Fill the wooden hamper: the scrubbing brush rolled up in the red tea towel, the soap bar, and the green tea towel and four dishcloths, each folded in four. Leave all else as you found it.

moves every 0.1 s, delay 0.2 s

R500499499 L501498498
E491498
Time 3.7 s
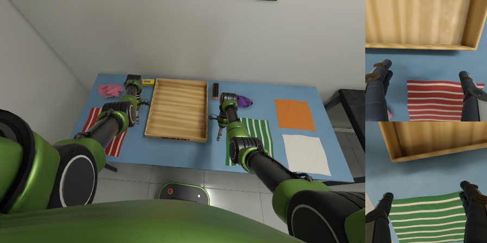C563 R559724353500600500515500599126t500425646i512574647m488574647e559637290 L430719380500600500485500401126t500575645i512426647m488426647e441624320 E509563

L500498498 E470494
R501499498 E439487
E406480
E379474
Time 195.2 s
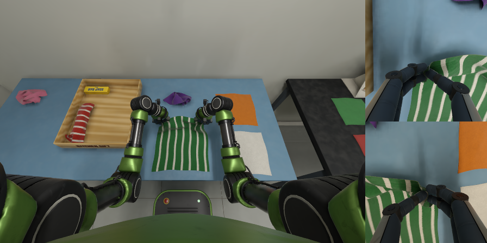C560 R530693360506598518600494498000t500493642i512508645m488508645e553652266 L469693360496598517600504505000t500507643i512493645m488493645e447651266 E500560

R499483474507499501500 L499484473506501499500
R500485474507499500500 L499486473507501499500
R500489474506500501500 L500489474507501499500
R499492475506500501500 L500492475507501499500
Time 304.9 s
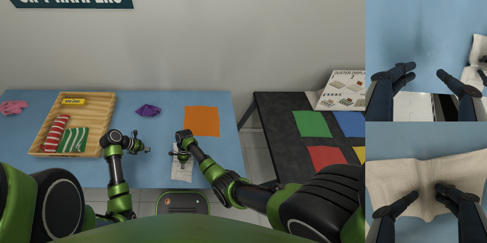C560 R501742316500600502505498600034t500475644i512526646m488526646e543651265 L441708320501600510600499500040t500529646i512472647m488472647e449653232 E500560

Rt500501500i500498500m500498500
R501503498501500499500t500511497i500491498m500491498
Rt500519494i500484496m500484496
Rt500521493i500483495m500483495
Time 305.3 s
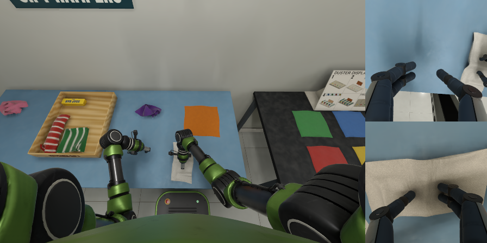C560 R501741316500600501505499600043t500470645i512530647m488530647e543651265 L441708320501600510600499500040t500529646i512472647m488472647e449653232 E500560

R501501499t500511497i500490498m500490498
Rt500502502i500497501m500497501
Rt500497503
Rt500494503i500503502m500503502
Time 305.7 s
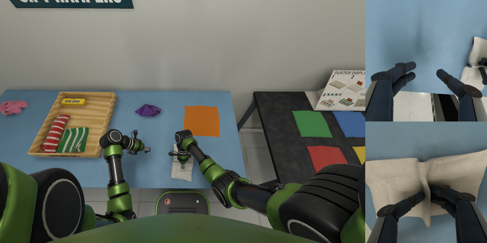C560 R501742316501600502505498600006t500491639i512513642m488514643e543651265 L441708320501600510600499500040t500529646i512472647m488472647e449653232 E500560

Rt500489503i500508502m500508502
Rt500486503i500511502m500511502
Rt500487503i500511502m500511502
Rt500489503i500509502m500509502
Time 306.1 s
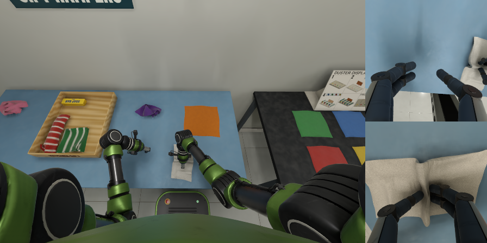C560 R501742316501600502505498600013t500485643i512515645m488516645e543651265 L441708320501600510600499500040t500529646i512472647m488472647e449653232 E500560

Rm500505502
Rt500493502i500503501
Rt500500501i500498500m500498500
Rt500506499i500494499m500494499
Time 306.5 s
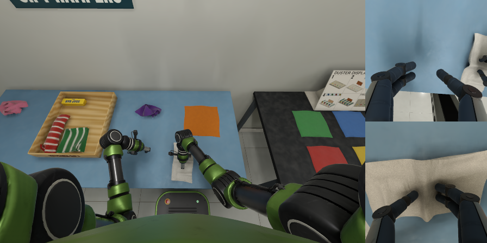C560 R501741316501600502505498600033t500476645i512526647m488526647e543651265 L441708320501600510600499500040t500529646i512472647m488472647e449653232 E500560

Rt500511497i500490498m500491498
Ri500492498
Rt500505499
Rt500500501i500499500
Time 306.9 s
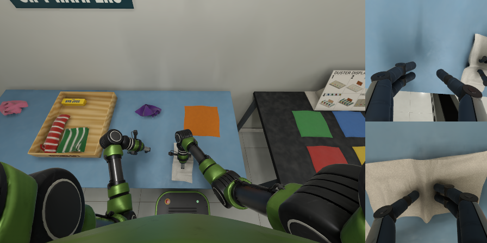C560 R501742316501600502505498600024t500480644i512521646m488521646e543651265 L441708320501600510600499500040t500529646i512472647m488472647e449653232 E500560

Ri500500501m500500501
Rt500497502i500501501m500501501
R501501498501500500500t500495502i500503501m500503501
Rt500494502i500503501m500503501
Rt500493503i500503502
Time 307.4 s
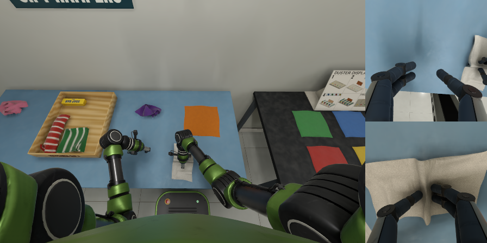C560 R501742316501600502505498600016t500485643i512517645m488518645e543651265 L441708320501600510600499500040t500529646i512472647m488472647e449653232 E500560

R501502499t500493503m500502502
Rt500492502
Rt500493502m500501501
Rt500493502m500501500
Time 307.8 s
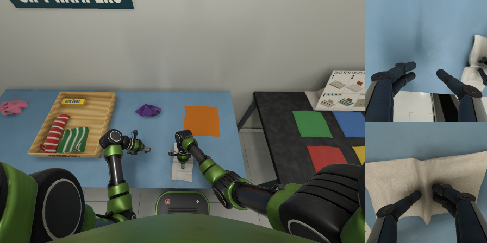C560 R501741316501600503505497600021t500482645i512520647m488520647e544651265 L441708320501600510600499500040t500529646i512472647m488472647e449653232 E500560

Rt500494502
Rt500497501i500499500m500499500
R501503498501500500500t500503500i500496499m500495499
Rt500508498i500493498m500492498
R501503499502500500500t500512496i500490497m500489497
R500503500t500510496i500491497m500491497
R500502500502500500500t500507498i500493498m500493498
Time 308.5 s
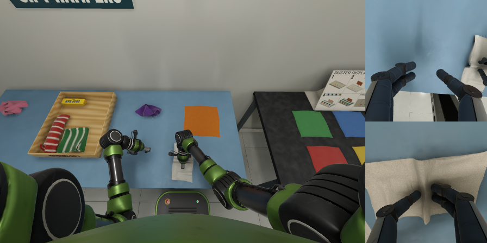C560 R501742316501600503505497600016t500483644i512516646m488516646e544651264 L441708320501600510600499500040t500529646i512472647m488472647e449653232 E500560

Ri500495499
R500501498502500500500t500504499m500496499
Rt500505499i500495499m500495499
R501502498502500500500
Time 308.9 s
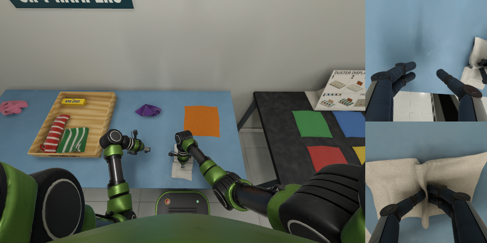C560 R501742316501600505505495600002t500491642i512510644m488509644e544652263 L441708320501600510600499500040t500529646i512472647m488472647e449653232 E500560

R501502499502500500500
R501502499502500500500t500506498i500494498m500494498
R501503499503500500500
hold
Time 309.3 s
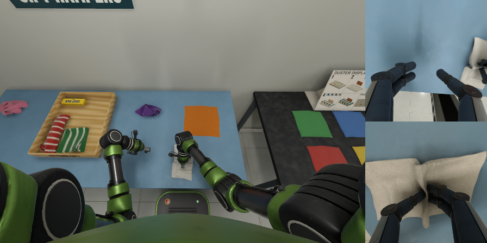C560 R501742316501600507505493600001t500491642i512510645m488509645e545652262 L441708320501600510600499500040t500529646i512472647m488472647e449653232 E500560

hold
hold
hold
hold
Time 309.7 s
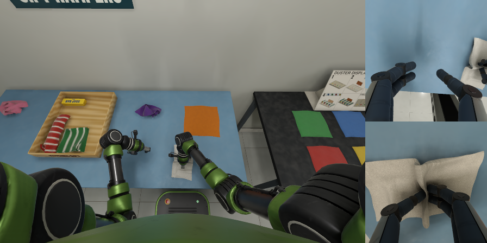C560 R501742316500600510505490599001t500491642i512510645m488509645e545652261 L441708320501600510600499500040t500529646i512472647m488472647e449653233 E500560

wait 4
R501499499
R501495499
R500492499
R500489500i500494498
R500487499m500494498
R501486499
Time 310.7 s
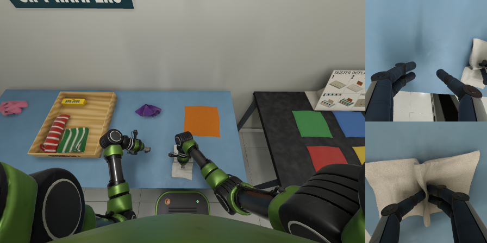C560 R501740316501600510505490599001t500491643i512509645m488509645e546652260 L441708320501600510600499500040t500529646i512472647m488472647e449653232 E500560

R500486499502500500500
R500485499503500500500i500494498
R500484499504500500500
R501484499504500499500
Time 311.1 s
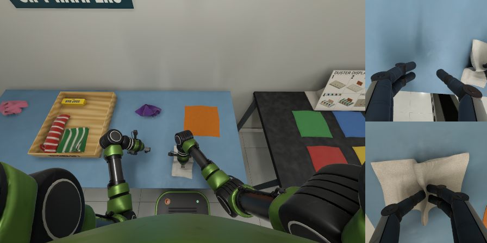C560 R501735316501599511505489599001t500491643i512509645m488509645e547653258 L441708320501600510600499500040t500529646i512472647m488472647e449653232 E500560

R501483498503500499500
R500482498503500500500m500493498
R500482498504500500500
R500482499504500500500t500507498
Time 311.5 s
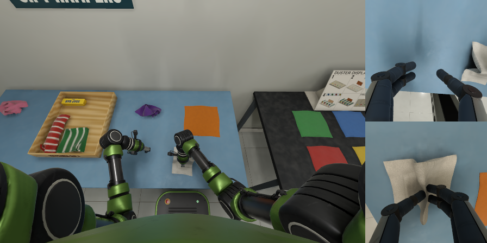C560 R501729316501599515505485599001t500491643i512509645m488509645e549653255 L441708320501600510600499500040t500529646i512472647m488472647e449653232 E500560

R501482499504503500500t500507497i500493497
R501482499504506501500t500508497
R500482498504508501500m500493497
R500481498504508501500
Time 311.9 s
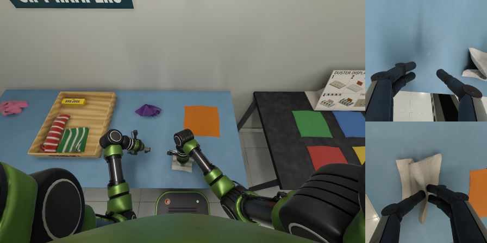C560 R501723316501598520507480598001t500491643i512509645m488509646e551654252 L441708320501600510600499500040t500529646i512472647m488472647e449653232 E500560

R500481498504508501500
R500481498504508502500
R500481498504509502500
R501482497504508502500
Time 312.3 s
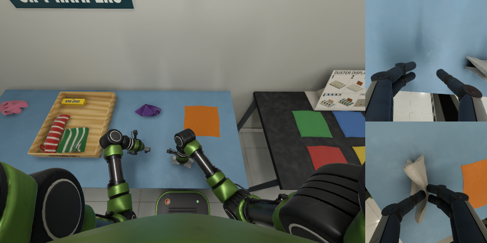C560 R501716315502597525517475595001t500491643i512509645m488509646e553654249 L441708320501600510600499500040t500529646i512472647m488472647e449653232 E500560

R500487498503505501500
hold
R500498499500501500500
hold
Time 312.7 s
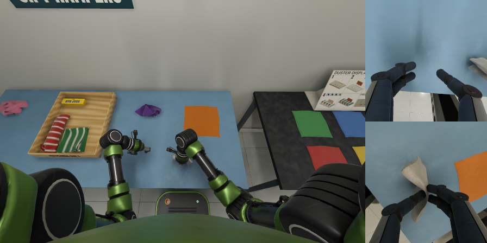C560 R501710315503596529526471592001t500491643i512509645m488509646e555654246 L441708320501600510600499500040t500529646i512472647m488472647e449653232 E500560

hold
hold
hold
hold
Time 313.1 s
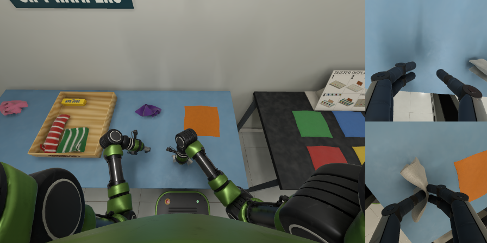C560 R501710315503596529527472592001t500491643i512509645m488509646e555654246 L441708320501600510600499500040t500529646i512472647m488472647e449653232 E500560

hold
hold
hold
hold
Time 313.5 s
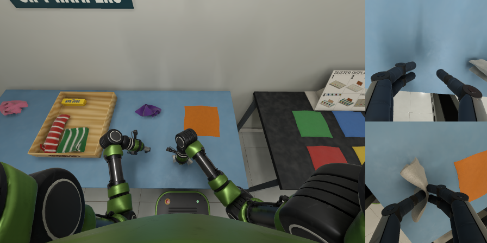C560 R501710315503596529527472592001t500491643i512509645m488509646e555654246 L441708320501600510600499500040t500529646i512472647m488472647e449653232 E500560

hold
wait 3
R501495502499506501500 L499496501501500500500
R501490504497512502500 L498494503503500500500
R500486506495516502500 L497492504
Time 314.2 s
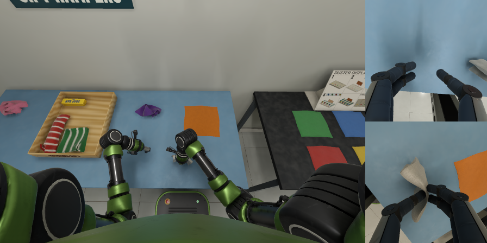C560 R501710315503596528527472592001t500491643i512509645m488509646e555654246 L441708320501600510600499500040t500529646i512472647m488472647e449653232 E500560

R500485507495517502500 L497492504503500500500
R500485509495517502500 L497492504503500500500
R500486510495517503500 L497492504504500500500
R500486511495517503500 L497492504
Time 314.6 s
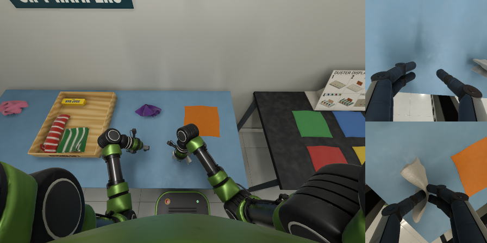C560 R501705317505597522545478586000t500491643i512509645m488508645e554654248 L440705322501599513600499500040t500529646i512472647m488472647e449653233 E500560

R500487511495517503500 L497492504503500500500
R500488512495517502500 L497492505503500500500
R500488513496517502500 L497492505503500500500
R500488514496517502500 L497492504503500500500
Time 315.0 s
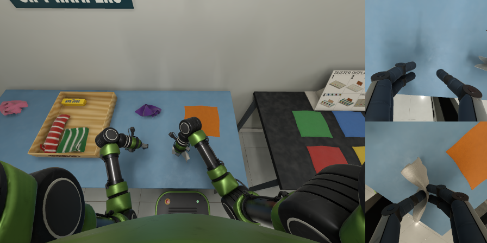C560 R501701322506599514563485576000t500491643i512509645m488508645e552654252 L438702324501599517600499500040t500529646i512472647m488472647e449653233 E500560

R500489514496517503500 L497492504503500500500
R500489515497515502500 L497492504503500500500
R500490515498513502500 L497492504503500500500
R499490517499512501500 L497493504503500500500
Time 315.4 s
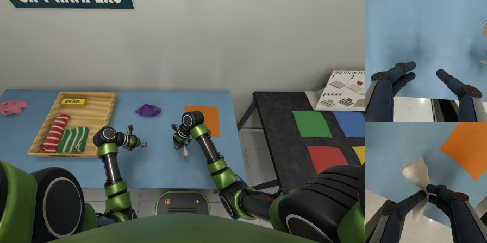C560 R501697327506600507579491561000t500491643i512509645m488508645e550653257 L437700326501598521600499500040t500529646i512472647m488472647e450653234 E500560

R499490518499511501500 L497493504503500500500
R499490520500511501500 L497492504503500500500
R499490521500511502500 L497492504503500500500
R499491522500511502500 L497492504503500500500
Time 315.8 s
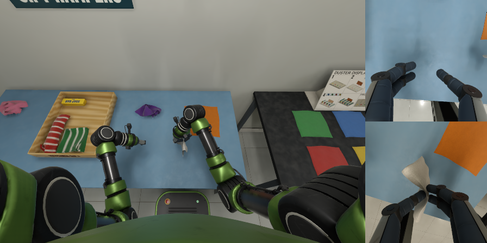C560 R500693333505600505587493549000t500491643i512509645m488508645e548652261 L436697328501597524600499500040t500529646i512472647m488472647e449653234 E500560

R499491524500511502500 L497492504504500500500
R499491525499512501500 L497492504
R499491526499512501500 L497492504503500500500
R499492528499511501500 L497492505503500500500
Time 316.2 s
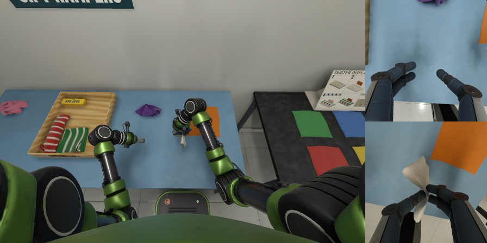C560 R500690342504600503593495536000t500491643i512509645m488508645e547651267 L435694330502596528600498500040t500529646i512472647m488472647e449654235 E500560

R498492529500511501500 L496492505504500500500
R498492530500511501500 L496492504
R498492530500511501500 L497492504503500500500
R498493531500511501500 L497492504503500500500
